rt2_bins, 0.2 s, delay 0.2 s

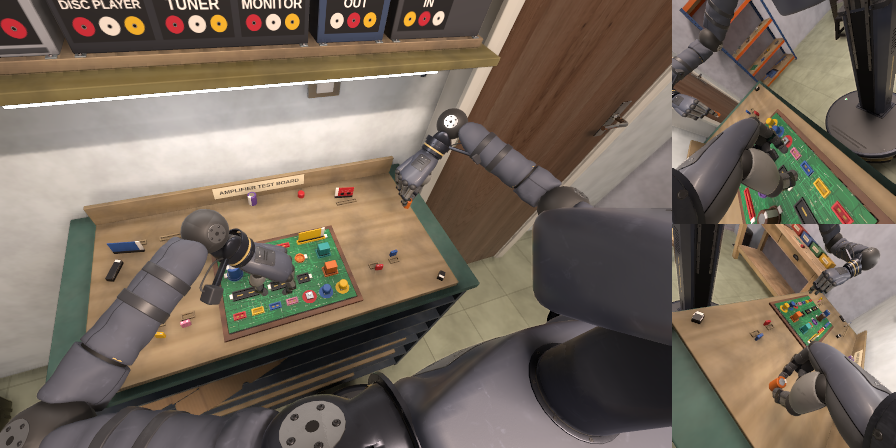R 548 -207 107, 0 -1 -100, -38 92 0, 4, tips 15 34 124, 16 62 125, 7 45 63, -10 43 56, -22 42 51. L 388 203 104, 0 0 -100, 26 97 0, 16, tips 15 -25 124, 15 -68 125, 7 -43 74, -10 -40 66, -22 -39 59. Camera 78 252 739, 55 -29 -78, -34 -93 11

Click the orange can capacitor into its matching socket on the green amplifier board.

0 125 142 128 128 128 99 255 128 128 128 128 128 128 128 128 128 128 128 128 128 128 128 131 167 127 127 128 147 212 128 128 128 128 128 128 128 128 128 128 128 128 128 128 128
